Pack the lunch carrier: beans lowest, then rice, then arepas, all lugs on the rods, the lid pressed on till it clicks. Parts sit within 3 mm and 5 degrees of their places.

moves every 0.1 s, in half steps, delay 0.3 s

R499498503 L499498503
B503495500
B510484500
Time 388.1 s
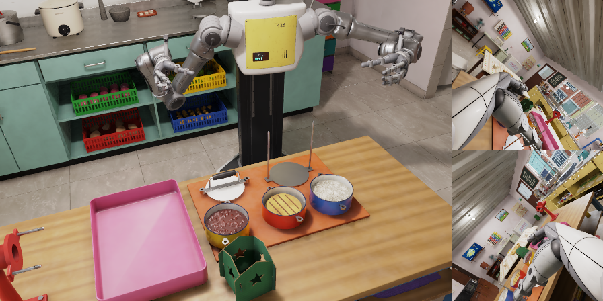C536 R450650570579508439439502421104t509490633i525612635m507613635r489613631e423719668 L614641550404505474474506596104t509510633i525388635m507387635r489387631e688667666

B518471500
R489506494 B524464500
B524464500
B518472500
B508486501
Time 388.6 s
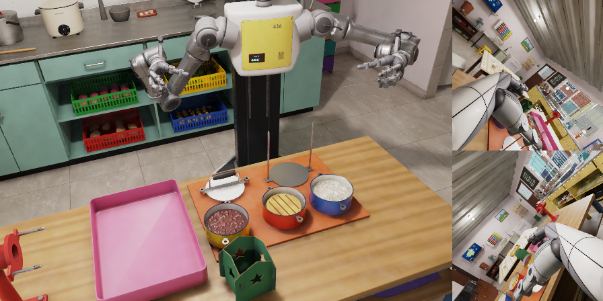C536 R441650562579508439439502421104t509490633i525612635m507613635r489613631e414719660 L604641542404505474474506596104t509510633i525388635m507387635r489387631e679667658

B501497510
B499501526
B500501543
B500500553
B500500553
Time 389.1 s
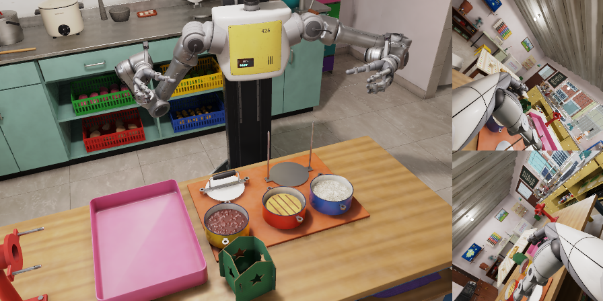C536 R438649555581508442442501419104t509490633i525612635m507613635r489613631e407719651 L602641540405504471471507595104t509510633i525388635m507387635r489387631e672666659

B500500542
B500500524
hold
hold
hold
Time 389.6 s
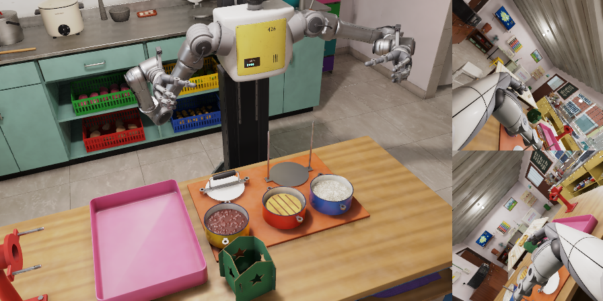C536 R457650543589508455455502411104t509490633i525612635m507613635r489613631e412719634 L622641554410505456456506590104t509510633i525388635m507387635r489387631e672667682

hold
hold
hold
R499490503e499492498 L499490503e499492498
R498476501e499478498 L498476501e499478498
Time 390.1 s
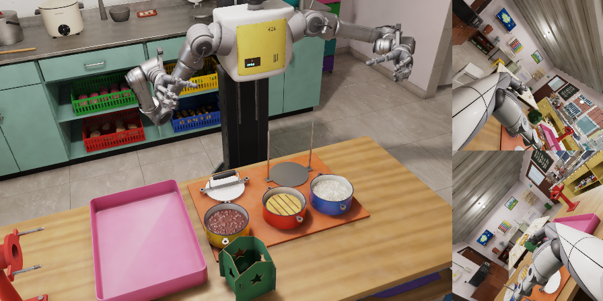C536 R457650543589508456455502411104t509490633i525612635m507613635r489613631e412719634 L621641554410505456456506590104t509510633i525388635m507387635r489387631e672667682

R498462501e499462498 L499460503e499462498
R499450503e496454495 L499450503e501454497
R499444503e492450490 L499444503e501452497
R499450503e496454495 L498450501e501454497
R498454501e499456498 L498454501e501456497
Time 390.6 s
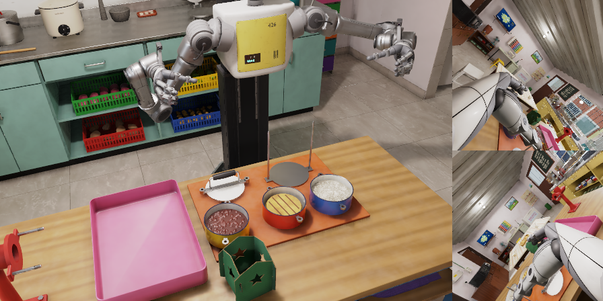C536 R457642543589508455455502411104t509490633i525612635m507613635r489613631e411712633 L621634554410505456456506590104t509510633i525388635m507387635r489387631e672660682

R499458503e503458501 L499456503e500458500
R499456503e500458500 L499454503e500458500
R499456503e499458498 L499456503e500458500
R499458503e502458499 L499458503e500458500
R499460503e503460501 L499458503e500460500
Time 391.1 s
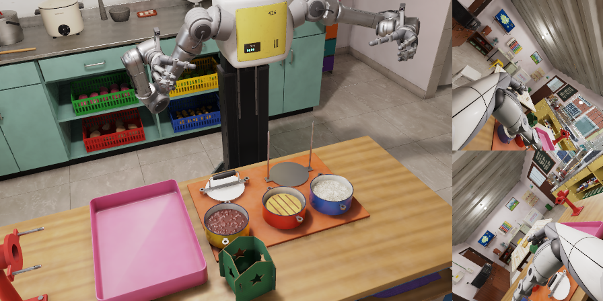C536 R457630543589508455455502411104t509490633i525612635m507613635r489613631e410700632 L621621554410505456456506590104t509510633i525388635m507387635r489387631e672648682

R499462503e503462503 L499460503e499462498
R498470501e510466509 L499470503e498466501
R498484501e512480508 L499484503e498478501
Le500492500
hold
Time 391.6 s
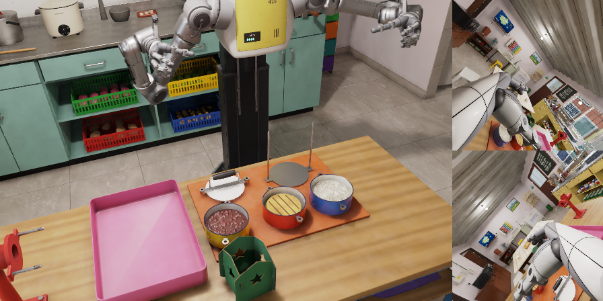C536 R457620543589508455455502411104t509490633i525612635m507613635r489613631e411689633 L621611554410505456456506590104t509510633i525388635m507387635r489387631e672637682

hold
hold
hold
Rt500497499i500504498m500501499
Rt499489495i500514493m500509495r500505498
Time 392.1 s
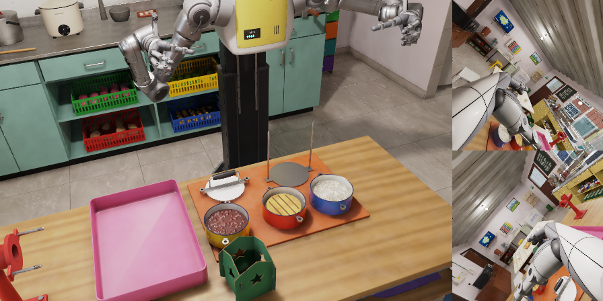C536 R457620542589508455455502411104t509490633i525612635m507613635r489613631e412689634 L621611554410505456456506590104t509510633i525388635m507387635r489387631e672636682

Rt498479489i500524484m500519488r500513493
Rt498477486i500523482m500525482r500521486
R499498503t498481487i500513488m500517486r500521483
Rt499488490i500508491m500510490r500517484
Rm500505494
Rt500497497
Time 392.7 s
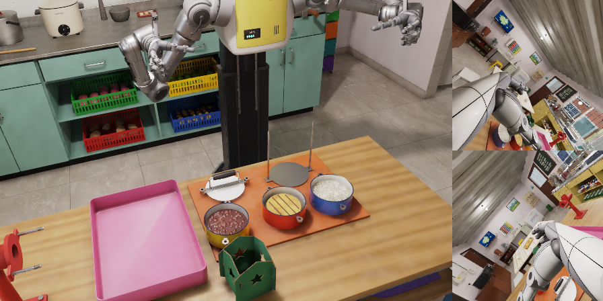C536 R457620542589508455455502411104t506468623i525638617m507637618r489634618e412689634 L621611554410505456456506590104t509510633i525388635m507387635r489387631e672636682

hold
R501498502t500499499
R507494501500496496500
R515488500501488487500e500498485
R525480497504482479500e499498477
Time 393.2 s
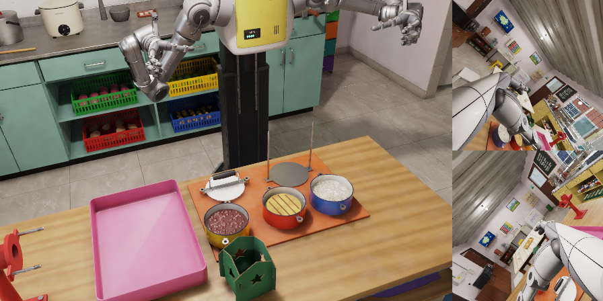C536 R457620543589508455455502411104t506462616i525642612m507642612r488643608e412689633 L621611554410505456456506590104t509510633i525388635m507387635r489387631e672636682

R535472495506474472500e499496466
R541464494507468463500e500496457
R545458495513462456500e500496451
R546450490518456449500e500492440
R546446486523452445500e502490435
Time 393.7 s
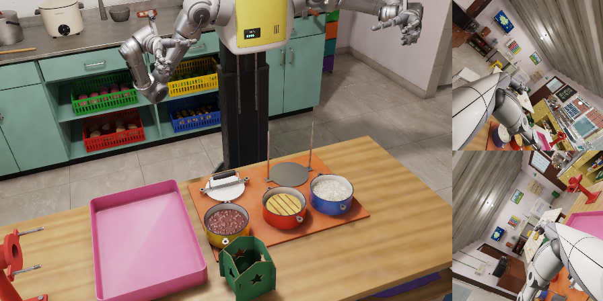C536 R465613542596490473475513404104t506461615i525642612m507642612r488643608e411688626 L621611554410505456456506590104t509510633i525388635m507387635r489387631e672636682

R542442477531448442500e503486428
R538440465540444439500e505482422
R534442452550442437500e506476418
R534450430562442439500e507472415
R536460408573442440500e508464413
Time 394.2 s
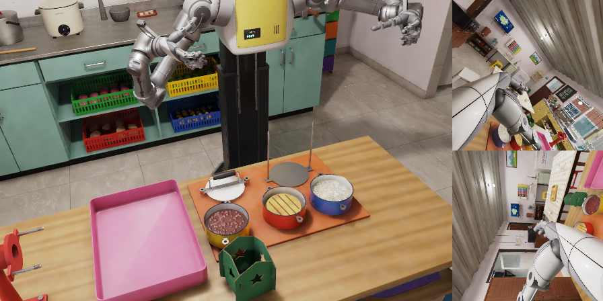C536 R477597538583445507532537412104t506461615i525642612m507642612r489643608e412684608 L621611554410505456456506590104t509510633i525388635m507387635r489387631e672636682

R542474384582444446500e508458413
R548494362592446450500e508450413
R554518345601452455500e507444415
R552534335602462459500e509442421
R538534338596476461500e511440426
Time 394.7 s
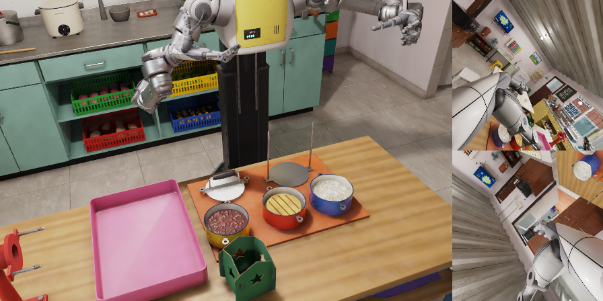C536 R486587510542410487587544476104t506461615i525642612m507642612r489643608e414675585 L621611554410505456456506590104t509510633i525388635m507387635r489387631e672636683

R522522347588486462500e515442431
R513514361582492463500e520444436
R515516376578494464500e522446442
R523526392580492468500e521444446
R533538405581488472500e524442447
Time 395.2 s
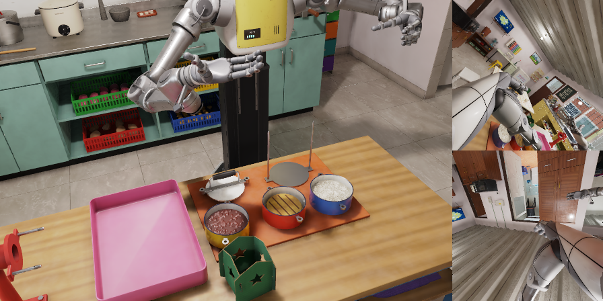C536 R494595465520435427597505522104t506461615i525642612m507642612r489643608e419660565 L621611554410505456456506590104t509510633i525388635m507387635r489387631e672636683

R540550417581490476500e525440449
R545562430579492483500e524440454
R551568449578490490500e524438458
R555568471575488494500e525436460
R557564492572486497500e526434462
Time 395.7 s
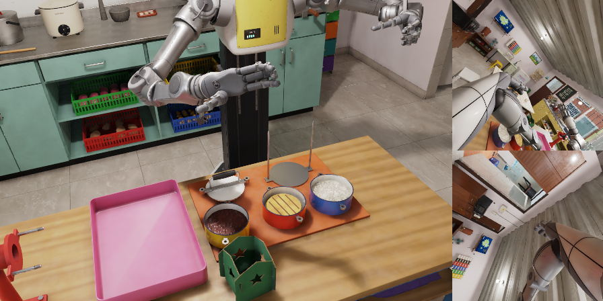C536 R503610438518495402592465519104t506461615i525642612m507642612r489643608e425646552 L621611554410505456456506590104t509510633i525388635m507387635r489387631e672636683

R553560509571486500500e523436467
R544556523570484502500e520432470
R525558531572488508500e519428473
R496562534575494515500e516420476
R461562531574502522500e512416482
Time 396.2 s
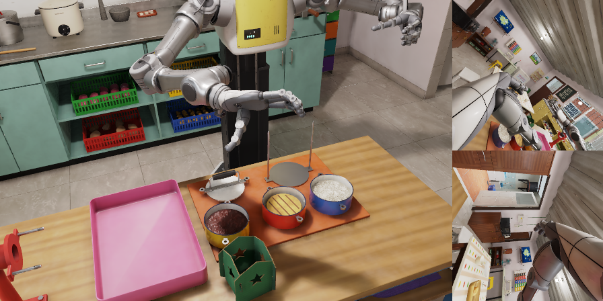C536 R518630436529554421590456503104t506461615i525642612m507642612r489643608e431630544 L622611554410505456456506590104t509510633i525388635m507387635r489387631e672636683

R431550528568510524500e510426487
R416534527561514523500e508436493
R416518527551516520500e508442493
R424506526543514517500e509448496 Le502498495
R434498524536514514500e509460496
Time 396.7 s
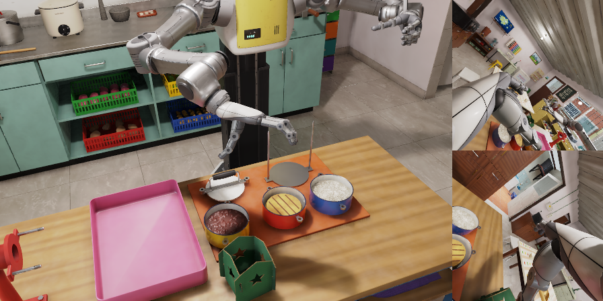C536 R506647445514594468595478476104t506461615i525642612m507642612r489643608e431611540 L622611554410505456456506590104t509510633i525388635m507387635r489387631e672636683

R446494522528512510500e507472497
R460492518521510509500e510476494
R473494513515506505500e513482495
Re513492495
R497496503
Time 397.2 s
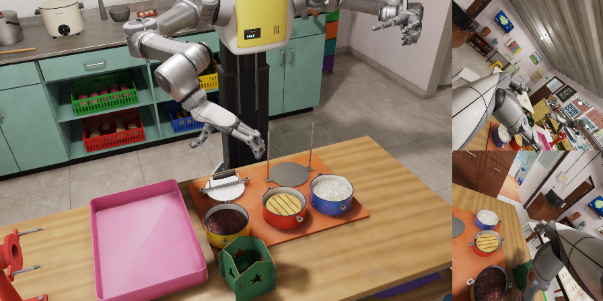C536 R490648452501600497592498461104t506461615i525642612m507642612r489643608e430600541 L621611554410505456456506590104t509510633i525388635m507387635r489387631e672636683

hold
hold
hold
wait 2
R498498505
hold
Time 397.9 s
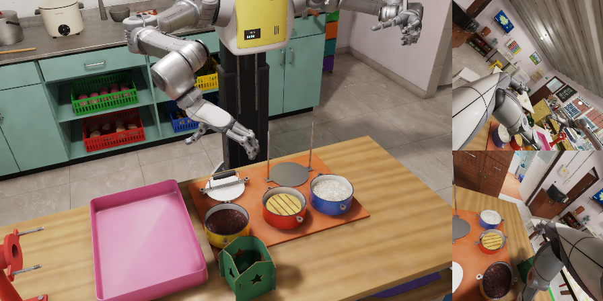C536 R488647452500600500592500460104t506461615i525642612m507642612r489643608e431599541 L621611554410505456456506590104t509510633i525388635m507387635r489387631e672636683

hold
hold
R498528501t500501500i500497503m500497503r500497503
R500562500t500503502i500495505m500495505r500495505
R499588498500502500500
R497598499t501505504i500495505m500496505r500495505
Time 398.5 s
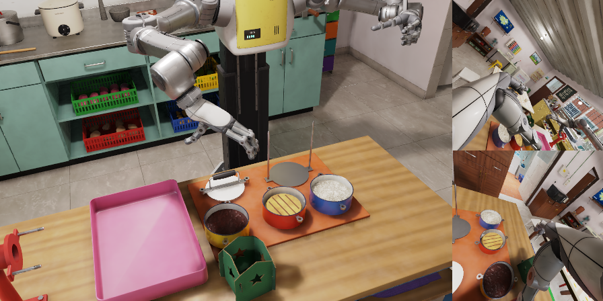C536 R488649453500600500592500460104t506461615i525642612m507642613r489642609e430600541 L621611554410505456456506590104t509510633i525388635m507387635r489387631e672636683

R497602499t500503502i500499501m499500500
R498602501t499512507i500493503m500496501e522552491
R499602503500502500500t500501500i500499501m500498501e525550492
R501600502t499505503i500496503m500497502
R499588503t500496497i500502500m500500502
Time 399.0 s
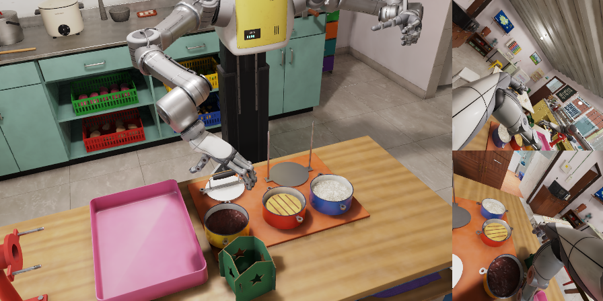C536 R488675452500600500591500460104t506468620i525635618m506636618r489636616e432613540 L621611554410505456456506590104t509510633i525388635m507387635r489387631e672636683

R499572503
R499540503498502501500
hold
hold
hold
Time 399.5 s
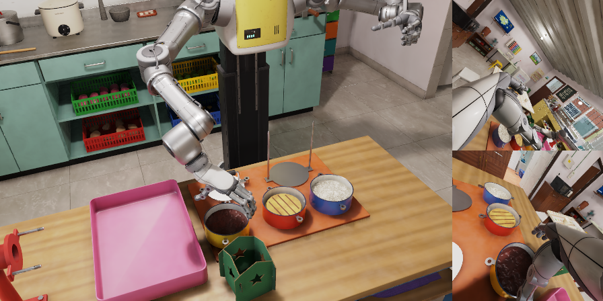C536 R488696452500600501591500458104t506468619i525634620m506635620r489635616e437624540 L621611554410505456456506590104t509510633i525388635m507387635r489387631e672636683

hold
L498500501
R499510503
R501532502500498500500
R501548502
R501550502
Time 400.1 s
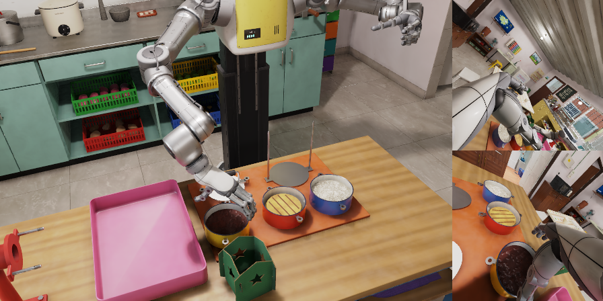C536 R488696452500600500591500458104t506468619i525634620m506635620r489635616e437624540 L621611554410505456456506590104t509510633i525388635m507387635r489387631e672636683

R500538504
R500516504
R499500503
hold
hold
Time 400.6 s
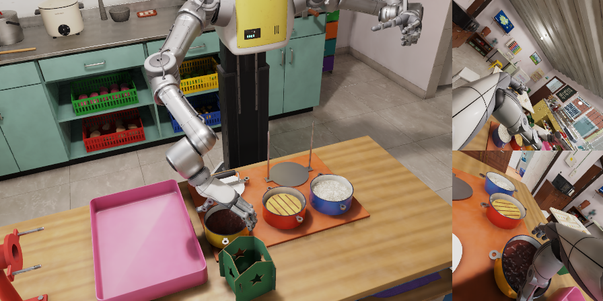C536 R488708452500600501591500459104t506468619i525634620m506635620r489635616e442631540 L621611554410505456456506590104t509510633i525388635m507387635r489387631e672636683

hold
hold
R499496503
hold
R499496503
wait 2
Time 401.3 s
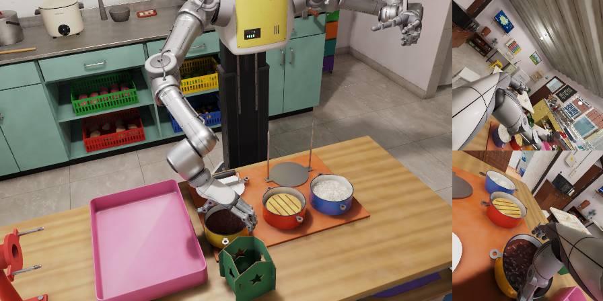C536 R488707451500600500591500459104t506468619i525634620m506635620r489635616e442631540 L621611554410505456456506590104t509510633i525388635m507387635r489387631e672636683

R500498504499500498500t500502504i500496503m500496503r500496503
R500500504t500505505i500495504m500495504r500495504
R500500504t500506505i500495504m500495504r500495504
Ri500495504m500495504r500496504
Ri500495504m500495504r500496504
Rt500497499i500495504m500495504r500495504
Rt500495497i500495504m500495504r500494504
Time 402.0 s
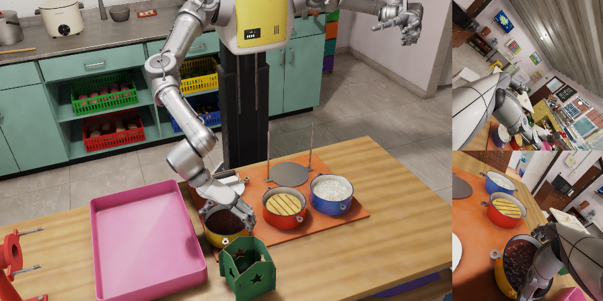C536 R488708452500600500591500459104t507472624i525629624m506629625r489630621e442631540 L621611554410505456456506590104t509510633i525388635m507387635r489387631e672636683

Ri500494504m500499500r500494504
Rt500498498i500493504r500494504
Rt500509505i500494502m500496501r500494503
Rt499522510i500487503m500491502r500496502
Rt499536512i499479505m500487503r500493502
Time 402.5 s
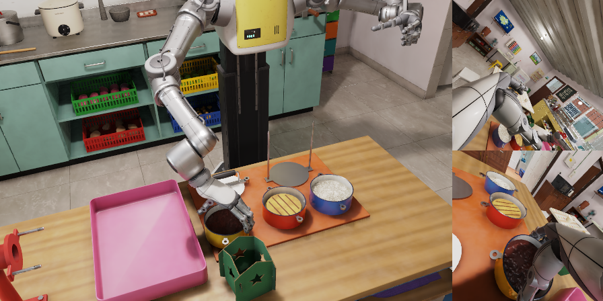C536 R489707452501600500591499459104t506468622i525623630m506625628r489621627e442631540 L622611554410505456456506590104t509510633i525388635m507387635r489387631e672636683

Rt498539510i499477505m500486503r500492502
Rt498538509r500492502
Rt498538509i498477505
Rt498538509m500486502
Rt498537508
Rt497537508
Rt497536508
Rt497536508
Rt497536508
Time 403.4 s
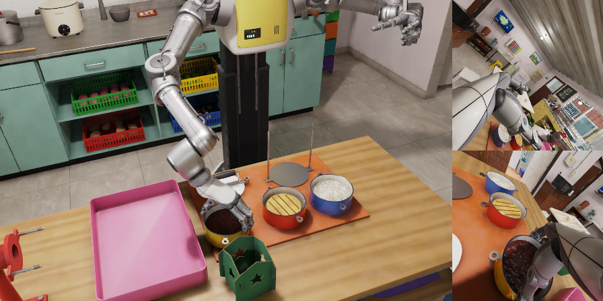C536 R488707452500600500591500459104t507478628i525618630m506622629r489618629e442631540 L621611554410505456456506590104t509510633i525388635m507387635r489387631e672636683

Rt497536508
Rt497536509i498477505
Rt497536509
Rt497536509
Rt497537509
Rt497537509m500488502
Rt497537509
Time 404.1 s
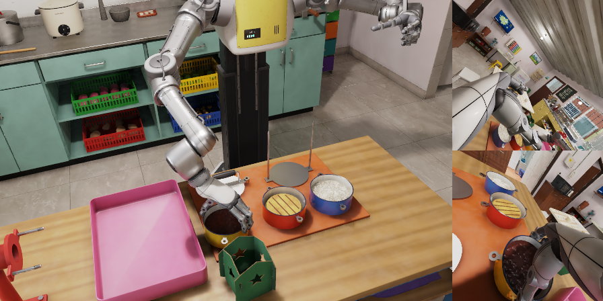C536 R488707452501600500591499459104t507476627i525617631m506621630r489617629e442631540 L621611554410505456456506590104t509510633i525388635m507387635r489387631e672636683

Rt497537509r501493502
Rt497537508
Rt497537508
Rt496537508
Rt496536508
Rt496536508m501487502
Rt496536508r500493502
Rt496537509
Rt496537509m500488502
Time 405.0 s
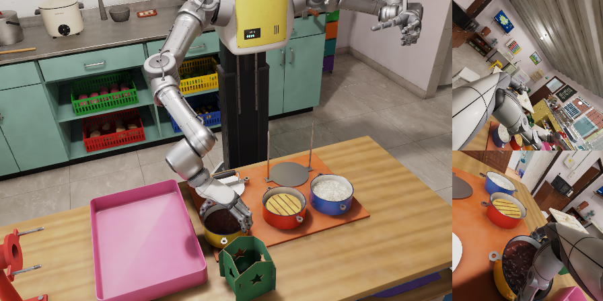C536 R488707452501600500591499459104t507477627i526617631m507620630r489617629e441631540 L621611554410505456456506590104t509510633i525388635m507387635r489387631e672636683

R501486502t496537509e507486495
R501460502501502502500t496538509m500489502
R501424502501510502500t496537509
R500392504500520500500t496537509
R501376508498528501500t499539507i499480504m500489502
R504384511500532500500t499531497i500482503m500485504r500492502e459420510
R513396516502532499500t496475494i501502500m500510500r500498500
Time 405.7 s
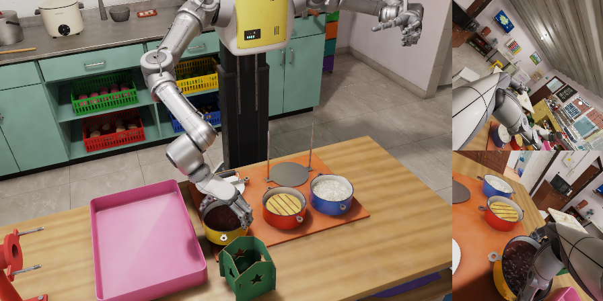C536 R489698451500600500589500454096t510496634i524604634m507613631r489612630e434622540 L622611553410505456456506590104t509510633i525388635m507387635r489387631e672636683

R512436514502522499500t495470497i501503499m500510501r500496500
R506478510t496473498i501508498m500507501r500497499
Rt499493499i500500499r500496500
Rt500502500i500497500m500495501r500495500
Rt501504500i500495500m500495500r500495500
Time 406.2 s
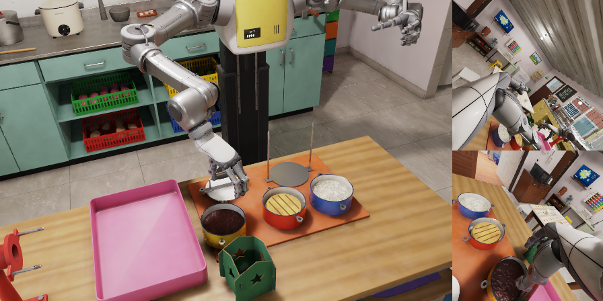C536 R490673454500600500576500435095t509493634i525594636m507615634r489606631e425607543 L621611554410504456456506590104t509510633i525388635m507387635r489387631e672636683

Rt501506500i500495500m500496500r500495500
Rt500499500i500518500m500501500r500510500
Rt499494499i500523499m500506500r500514500
R499498503t499490497i500521496m500509498r500516498
Rt499489495i500512494m500510495r500512495
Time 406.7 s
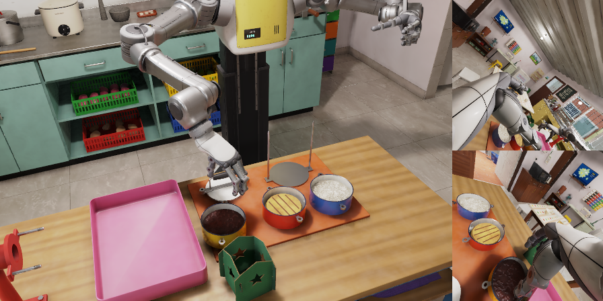C536 R490674454500600500576500435086t510496634i525590636m507607635r489599631e425607543 L621611554410505456456506590104t509510633i525388635m507387635r489387631e672636683

Rt499489495i500511494m500510494r500510494
Rt499488495i500512493m500511493r500511493
Rt498488495i500511492m500511492r500512492
Rt499489493i500511491m500511491r500512491
Rt499492493
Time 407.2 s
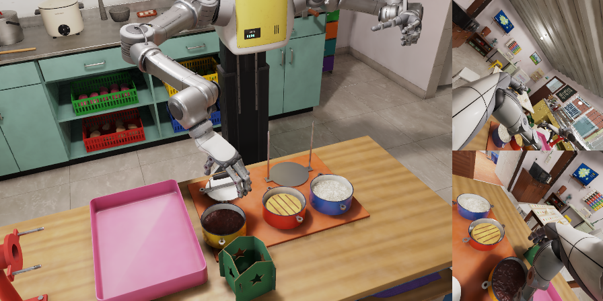C536 R490674454500600500576500435104t508481628i525621630m507622630r489621626e425607543 L621611554410505456456506590104t509510633i525388635m507387635r489387631e672636683

hold
Ri500502499
hold
hold
hold
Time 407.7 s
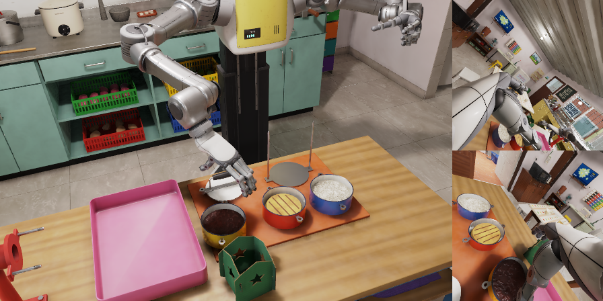C536 R490674454500600500576500435104t506467619i525635620m507634620r489635616e425607543 L621611554410505456456506590104t509510633i525388635m507387635r489387631e672636683

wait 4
R491526499500496500500
R484554493500490500500
R481576490500486500500
R481582490498484501500
R485576495498484501500
R491558499500488500500
R496532501
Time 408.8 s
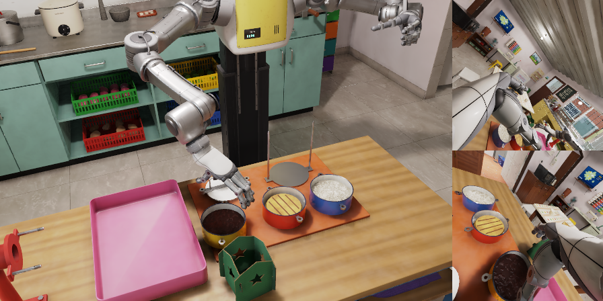C536 R487688452500600500582500442104t506467619i525635620m507634620r489635616e429617542 L621611554410505456456506590104t509510633i525388635m507387635r489387631e672636683

hold
R501496502497500499500
hold
hold
R499520503
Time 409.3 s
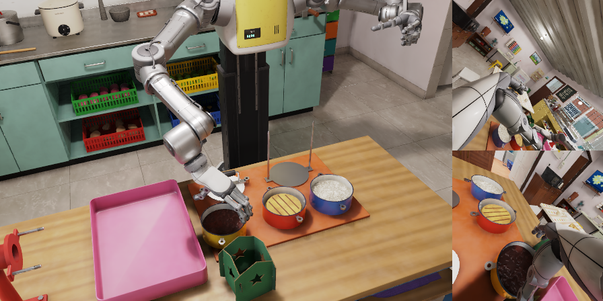C536 R486697452500600500585500447104t506467619i525635620m507634620r489635616e432623541 L621611554410505456456506590104t509510633i525388635m507387635r489387631e672636683

R499542503501500502500e527522491
R501552502e532526494
R501544502
R497526503500500500500
hold
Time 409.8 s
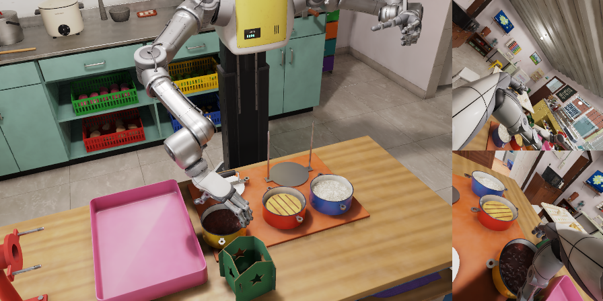C536 R486704452500600500585500447104t506467619i525635620m507634620r489635616e435626541 L621611554410505456456506590104t509510633i525388635m507387635r489387631e672636683

R499496503
hold
Rt500502503i500497502m500499501r500499501
R501498502t500506506i500494505m500496504r500495504
R501500504t500506505m500496504
Ri500494504m500495504r500495504
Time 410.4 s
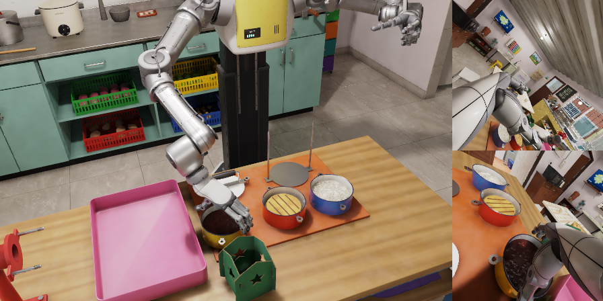C536 R486707452500600500585500447104t506467619i525635620m507634620r489635616e436628541 L621611554410505456456506590104t509510633i525388635m507387635r489387631e672636683

Rt500502501i500494504m500495504r500496504
Rt500502501i500495504m500495504r500496504
Ri500496503m500495504r500495504
Rt500502500i500495503m500494503r500494504
Rt501503500i500499500m500494503r500494504
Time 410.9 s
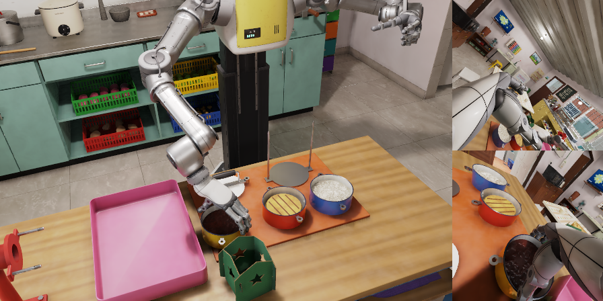C536 R486708452500600500585500447104t507474625i525625627m507627626r489628622e436628541 L621611554410505456456506590104t509510633i525388635m507387635r489387631e672636683

Rt501505501i500499500m500499500r500494503
Rt501505502r500494503
Rt501505503i500501500r500499500
Rt499514505i500493503m500494502r500496501
Rt500530506i499484505m500488503r500493502
Rt500543505i499476506m500483503r500491503
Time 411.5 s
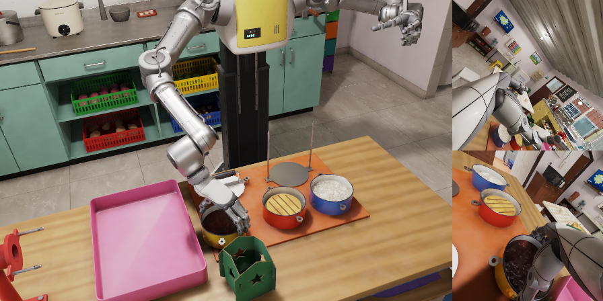C536 R486707452500600500585500447104t508482628i525622629m507623629r489622627e436628541 L621611554410505456456506590104t509510633i525388635m507387635r489387631e672636683

Rt500542504r500490503
Rt500542504i498477505m500482503
Rt500542504
Rt499542504
Rt499542504m500483503
Rt499542504
Rt499542504
R499496503t499542504
R499476503t499541504m500482503r501490503
R499450503t499541504
R502416506499502498500t499541503r501489503
R509392511499504498500t499541503
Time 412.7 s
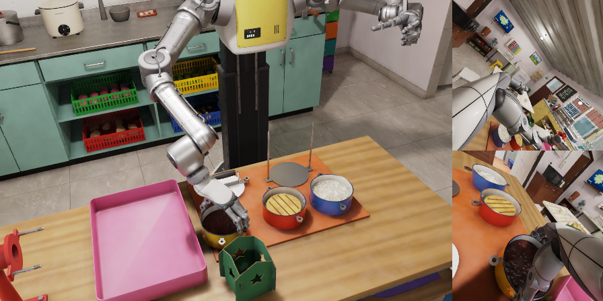C536 R486707452500600501585501447104t508483629i526620629m507623630r489621627e436628541 L621611554410505456456506590104t509510633i525388635m507387635r489387631e672636683

R517384521498510501500t498541503i498477506e465430505
R527390530500514500500t498540503m500481503e469424508
R537400543500520500500t498540503r501488503
R546410550500524500500t498539503i498475506
R554424560499528498500t498539503
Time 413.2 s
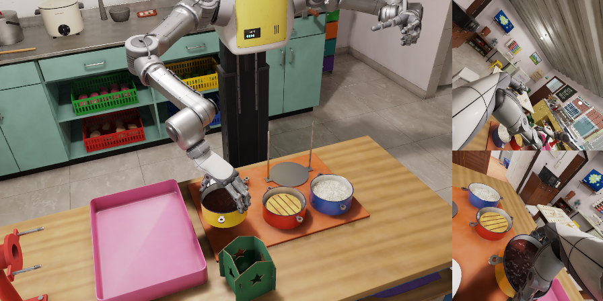C536 R490682455500600500581500441104t508484630i526621629m507623630r489622627e426612543 L621611554410505456456506590104t509510633i525388635m507387635r489387631e672636683

R560432569501532497500t498539503
R564444573502534499500t497539503
R567450575500536500500t497539503m500480503r501487503
R568458574499536498500t497539503i497476506
R569460576501536497500t497539503
